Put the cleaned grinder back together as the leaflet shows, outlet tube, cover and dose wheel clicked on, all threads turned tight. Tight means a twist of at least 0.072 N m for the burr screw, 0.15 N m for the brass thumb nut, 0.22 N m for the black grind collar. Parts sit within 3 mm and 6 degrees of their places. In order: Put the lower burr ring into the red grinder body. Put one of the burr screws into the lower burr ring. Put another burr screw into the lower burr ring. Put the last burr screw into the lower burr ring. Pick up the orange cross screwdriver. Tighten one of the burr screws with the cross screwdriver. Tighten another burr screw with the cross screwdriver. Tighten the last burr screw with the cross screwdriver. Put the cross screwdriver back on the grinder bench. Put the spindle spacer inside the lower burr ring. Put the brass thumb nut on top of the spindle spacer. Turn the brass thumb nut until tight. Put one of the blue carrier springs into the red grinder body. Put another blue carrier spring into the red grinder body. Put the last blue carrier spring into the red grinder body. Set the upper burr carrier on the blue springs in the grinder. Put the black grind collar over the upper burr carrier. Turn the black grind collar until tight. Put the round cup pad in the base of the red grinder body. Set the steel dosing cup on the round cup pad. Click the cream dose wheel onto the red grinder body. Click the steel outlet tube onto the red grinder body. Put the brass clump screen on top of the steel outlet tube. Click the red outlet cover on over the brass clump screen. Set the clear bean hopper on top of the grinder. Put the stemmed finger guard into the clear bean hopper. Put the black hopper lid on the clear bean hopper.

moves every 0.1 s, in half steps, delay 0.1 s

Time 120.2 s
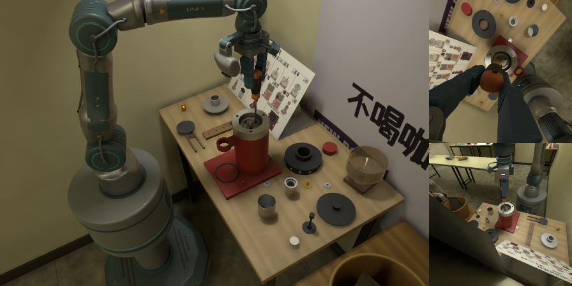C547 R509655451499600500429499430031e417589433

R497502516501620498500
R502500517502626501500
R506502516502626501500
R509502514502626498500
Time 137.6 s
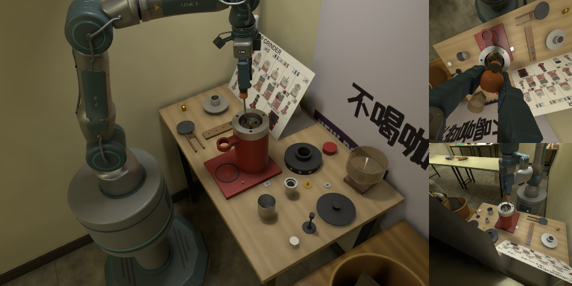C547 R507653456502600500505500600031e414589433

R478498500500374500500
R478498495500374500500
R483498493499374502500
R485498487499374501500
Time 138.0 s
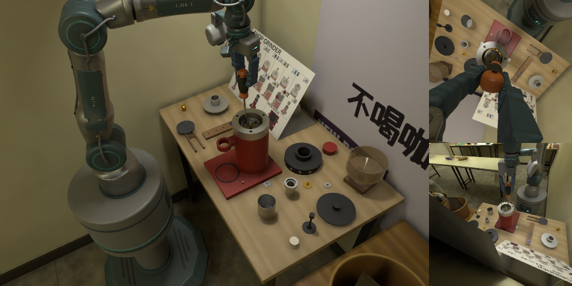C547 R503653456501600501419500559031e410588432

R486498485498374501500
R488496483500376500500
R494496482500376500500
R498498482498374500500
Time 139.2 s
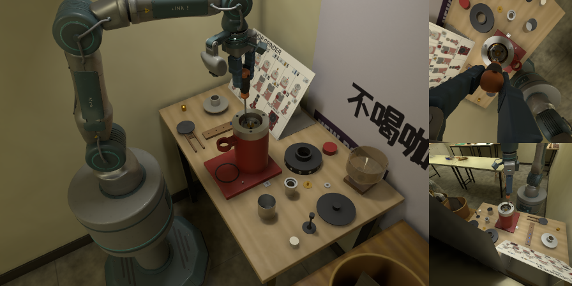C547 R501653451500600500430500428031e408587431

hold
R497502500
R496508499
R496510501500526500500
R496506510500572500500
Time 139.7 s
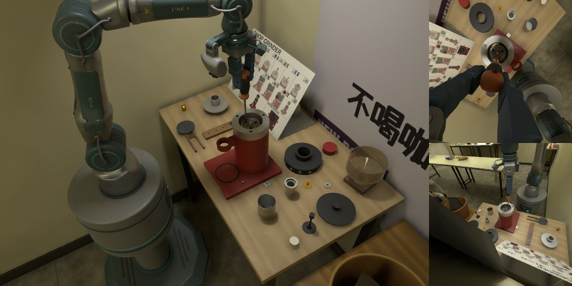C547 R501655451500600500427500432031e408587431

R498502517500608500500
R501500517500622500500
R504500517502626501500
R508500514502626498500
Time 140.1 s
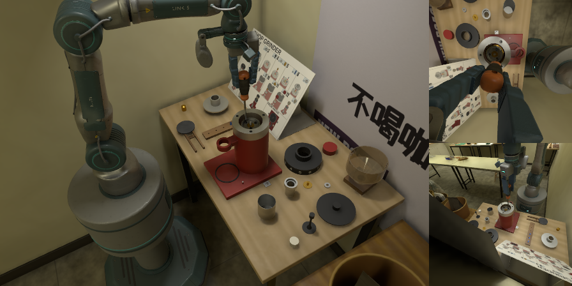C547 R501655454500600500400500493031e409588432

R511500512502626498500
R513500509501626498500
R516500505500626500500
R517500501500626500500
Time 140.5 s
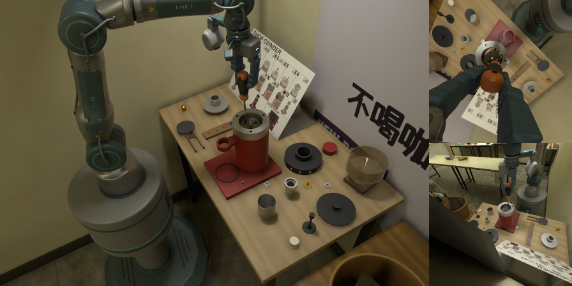C547 R504655457501600500439500579031e412588433

R517500498500626500500
R514500493499626497500
R512500490498626498500
R512500486500626498500
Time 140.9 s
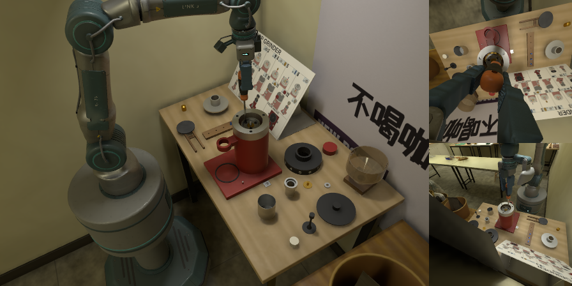C547 R507655456501600500521500598031e415589433

R509500484500626500500
R505500482500626500500
R501500482499626498500
R497500482498624499500
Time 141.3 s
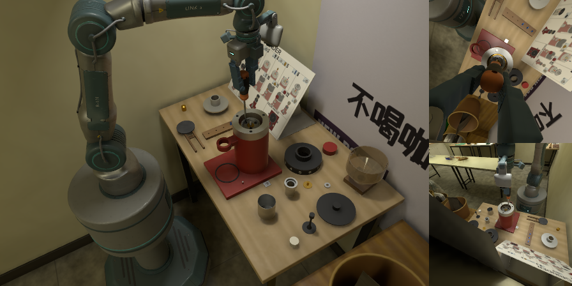C547 R509655453501600500588499547031e416589433

R493500483498624499500
R490500483500626500500
R487500485500626500500
R484500489500626500500
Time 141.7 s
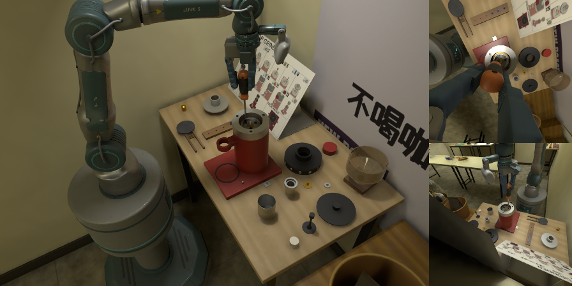C547 R508655450501600499596499473031e415589432

R484500493498600501500
R491500497498554501500
hold
hold
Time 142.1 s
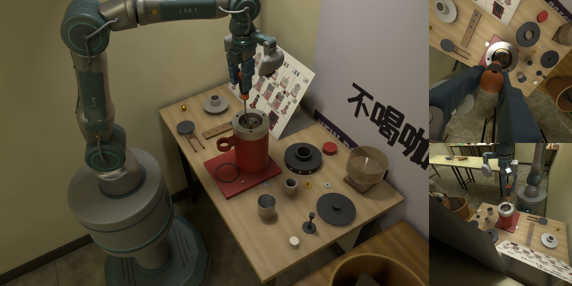C547 R506655448500600499567499425031e413588432

hold
R496492499
R497484500500490500500
R503482503500450500500
R510490507500406500500
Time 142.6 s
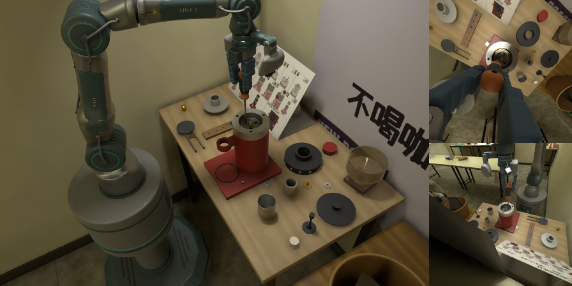C547 R506654448500600499568499427031e413588432

R512496511499380501500
R509498516500376500500
R506498517500374500500
R502498516502374498500
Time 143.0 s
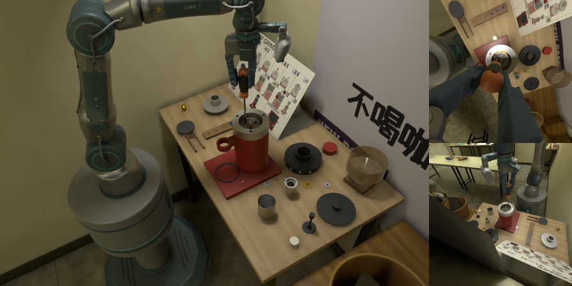C547 R509653451500600499600500502031e416589433

R498498518500376498500
R494496517500376500500
R489498517500374500500
R489498514501374501500
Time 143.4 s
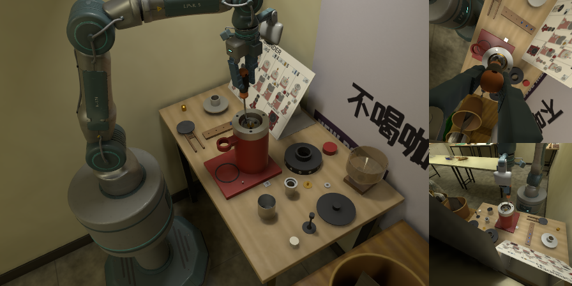C547 R508653454502600499571500570031e415589433

R483498511500376500500
R482496509500376500500
R481498505500374500500
R480498503500374502500
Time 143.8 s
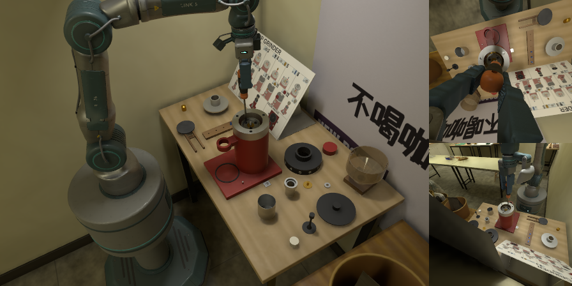C547 R506653457502600501482500598031e412588433

R480498496498374501500
R481498494497374501500
R482498490500374500500
R485498486500374500500
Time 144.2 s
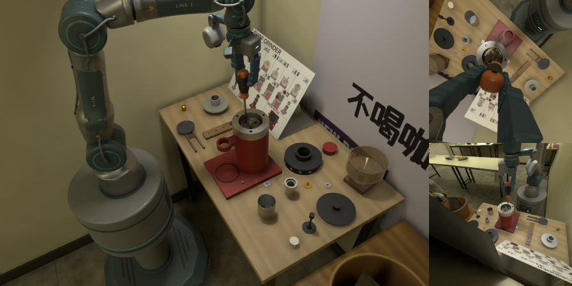C547 R503653456501600500419500558031e410588432

R488496483500374500500
R492496481498374500500
R497498482498376500500
R500498484498384500500
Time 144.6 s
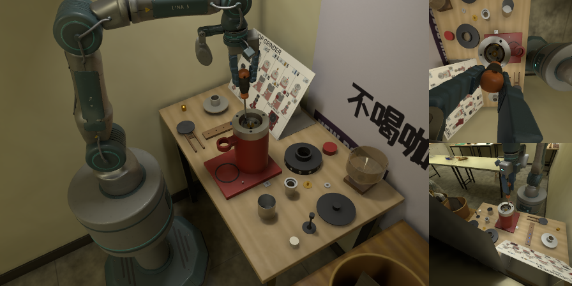C547 R501653453500600501403500475031e409587432

R499498488498422499500
hold
hold
R497498500500500500500
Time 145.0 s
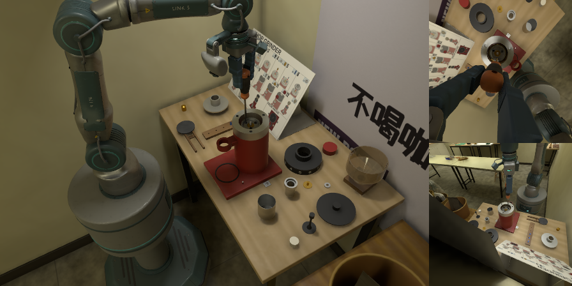C547 R501653451499600500431499427031e409587431

hold
hold
R499498501501500499500
R498500504
R500504503
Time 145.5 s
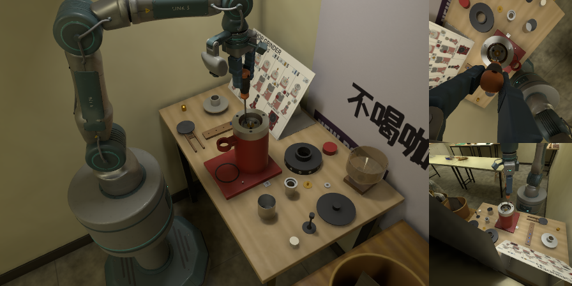C547 R501653451499600500432499427031e409587431

R499508501500506500500
R497508506500548500500
R496506513500594500500
R499506517500620500500
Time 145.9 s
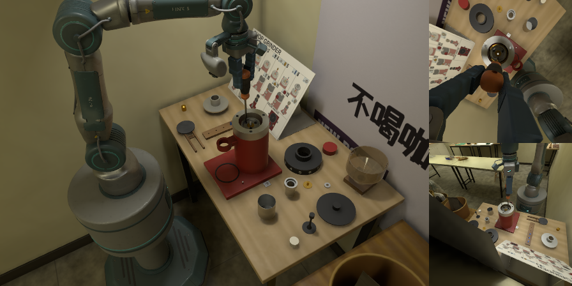C547 R501654452500600501424500435031e409587431

R502506517502626501500
R506506514502626501500
R507506513502626500500
R510506511502626500500
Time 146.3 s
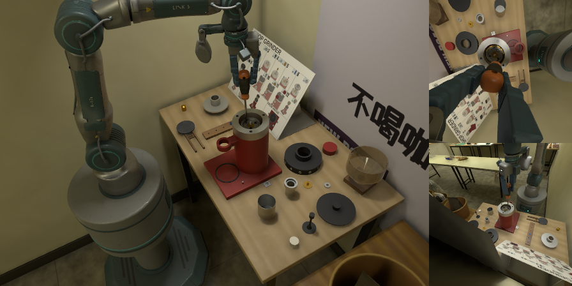C547 R502654455501600500403501524031e410588432

R512506508502628499500
R515506505503628501500
R516506501503628500500
R515506495503626499500
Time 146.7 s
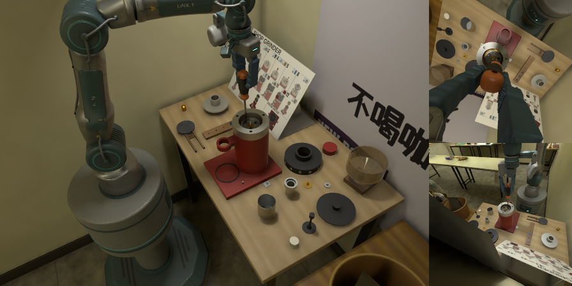C547 R505654457501600499456501590031e413588433

R513506492503626499500
R513506490502628498500
R511506487502628498500
R508506485501626497500
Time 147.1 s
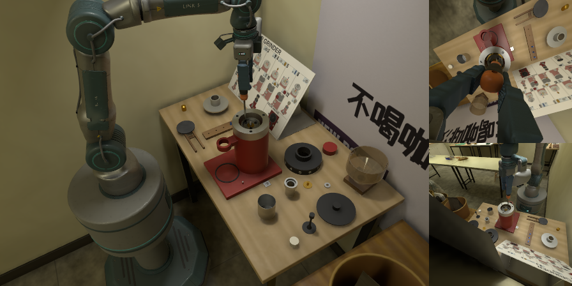C547 R508654455501600499531501595031e415589433

R504506484501626497500
R499506482500628497500
R496506481499628497500
R492506482501628498500
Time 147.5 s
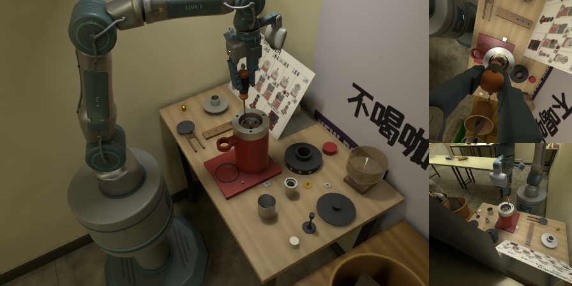C547 R509654452500600499593500538031e416589433

R490506484500626498500
R487506487498626498500
R485506490498620499500
R487506493497580499500
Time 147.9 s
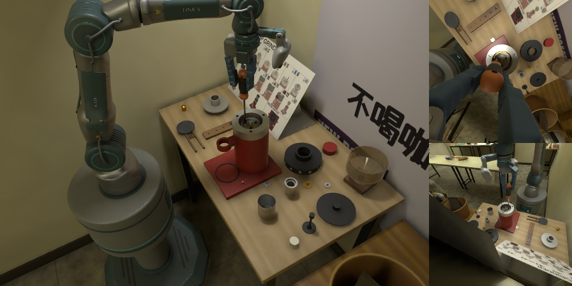C547 R507654449499600500589500454031e415589432

R495506497499534498500
hold
hold
R499506499
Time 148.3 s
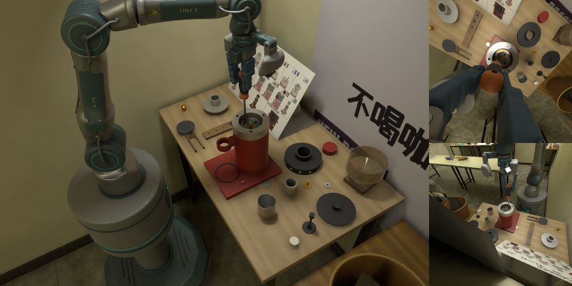C547 R506654449499600500567501426031e414588432

R499502499
R499492499
R501488501499474499500
R506486505499428499500
R508490508499390499500
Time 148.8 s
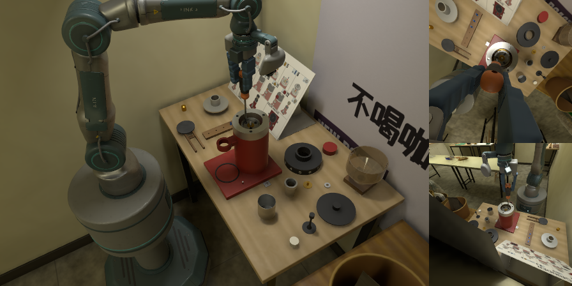C547 R506653449500600499571500429031e413588432

R511494512500376500500
R507496515500376500500
R503496516500376500500
R500496518500376500500
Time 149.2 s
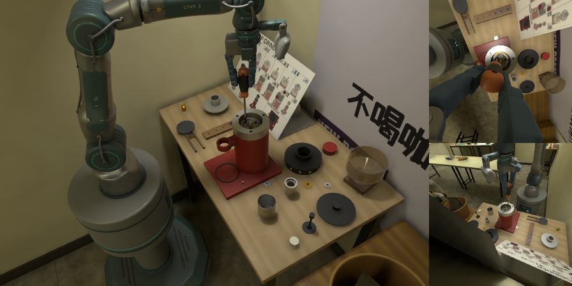C547 R509652451500600499600500502031e416589433

R496496518500374500500
R494496517500374500500
R488496516500374500500
R485496513501376502500
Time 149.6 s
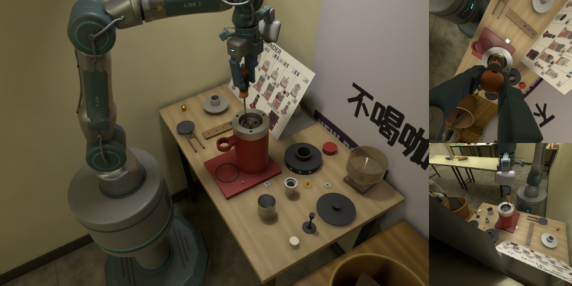C547 R509652454501600499563500578031e415589433

R483496511501376502500
R483496506500374500500
R480496503500374500500
R478494500500374500500
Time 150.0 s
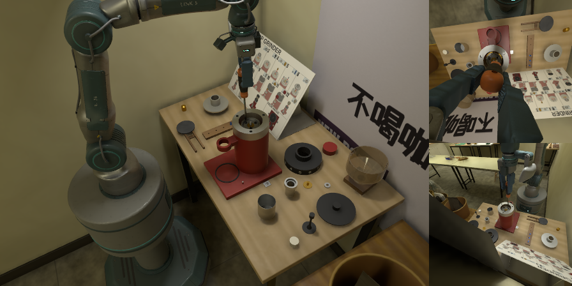C547 R506652457501600500481500598031e413588433

R480496496499374502500
R481496492499374502500
R485496486499376501500
R487494485500376500500
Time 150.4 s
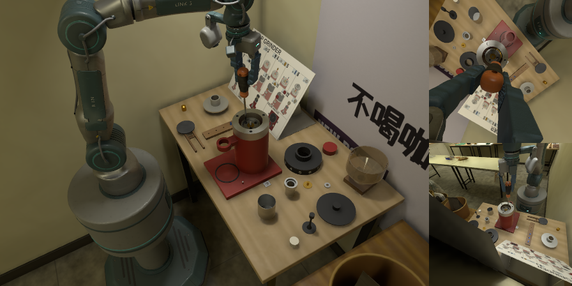C547 R502652456500600501408500539031e410588432

R490496482499374498500
R493496483498374498500
R496496481498374500500
R499496485498400499500
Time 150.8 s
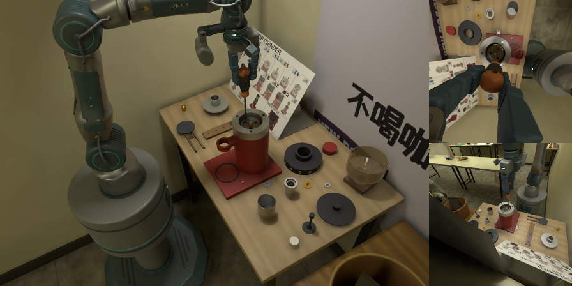C547 R501651453500600501406500465031e408587431

R501498491500446500500
hold
hold
hold
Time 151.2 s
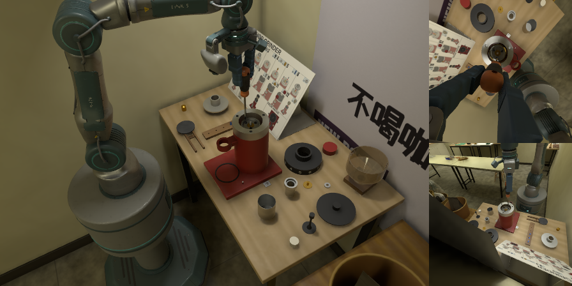C547 R501651451499600500432500427031e409587431

hold
R497496500500498500500
hold
hold
hold
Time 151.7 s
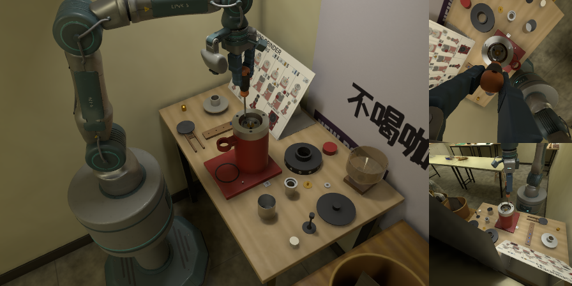C547 R501651451499600500432499427031e409587431

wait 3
R499504501
R499510501499500499500
R499514501
R497512500
R497508500
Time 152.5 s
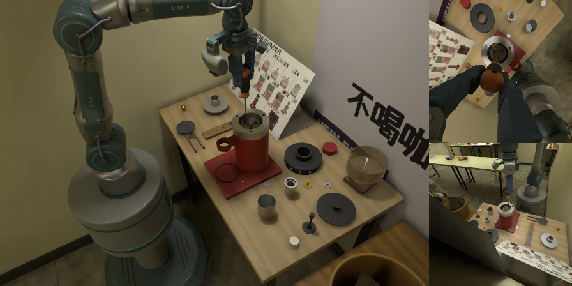C547 R501653451500600499432499427031e409587431

R496506501501508499500
R496504507501548499500
R497504514501594499500
R500502518500620500500
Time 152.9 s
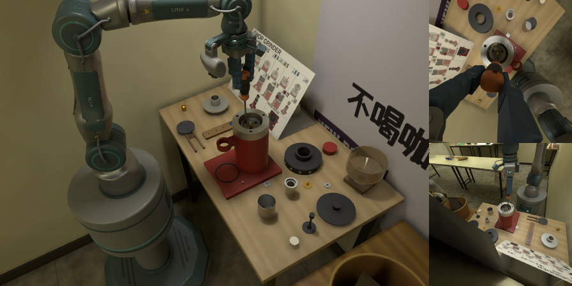C547 R500655451500600500424500435031e408587431

R504502518500626500500
R506502514502626499500
R509502513502626498500
R512502510502626498500
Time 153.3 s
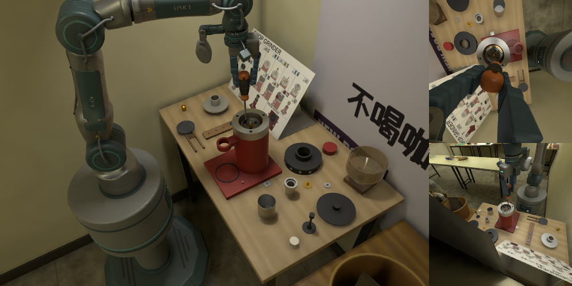C547 R501655455500600500401500514031e410588432

R514502508500626500500
R517502503502626499500
R517502500501626499500
R515502495501626498500
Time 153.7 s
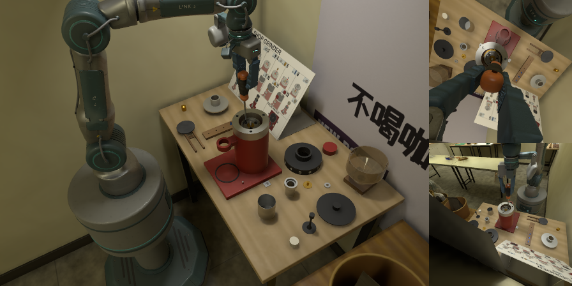C547 R504655457500600500447500585031e413588433

R513502492501626498500
R511502489500628498500
R511502487500628500500
R507502483500626500500
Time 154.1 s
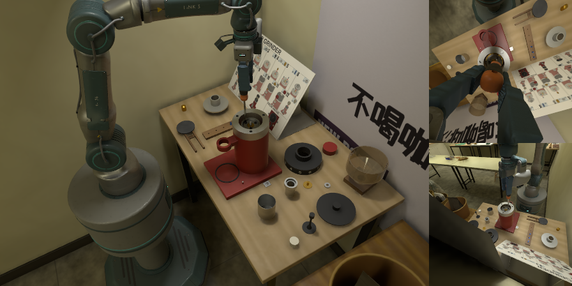C547 R508655455501600500541500591031e416589433

R503502482502626499500
R498502480501626499500
R495502482500626500500
R491502484500626500500
